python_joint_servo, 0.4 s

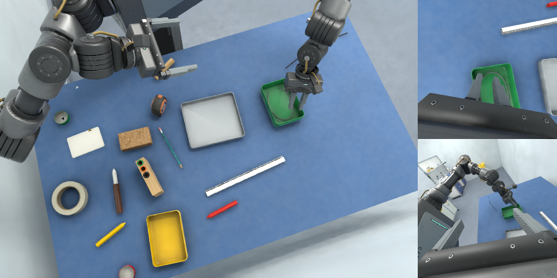R joints 90 57 -36 144 -54 19 -44, 359 -120 417, 20 89 -40, 95 -28 -16, 110. L joints 105 30 -124 105 -37 -9 -59, 597 152 78, 36 -32 -88, -65 -76 1, 24. Torso joints 728. Base. Camera 716 -309 1061, -20 15 -97, 61 80 0
right.servo_j([1.564, 0.990, -0.633, 2.511, -0.949, 0.327, -0.761])
right.gripper.move(0.110)
left.servo_j([1.839, 0.530, -2.165, 1.837, -0.643, -0.153, -1.026])
left.gripper.move(0.024)
torso.move(0.728)
base.move(0.000, 0.000, 0.000)

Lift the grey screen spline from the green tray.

right.servo_j([1.561, 0.990, -0.634, 2.508, -0.948, 0.328, -0.765])
left.servo_j([1.805, 0.512, -2.167, 1.804, -0.624, -0.167, -1.044])
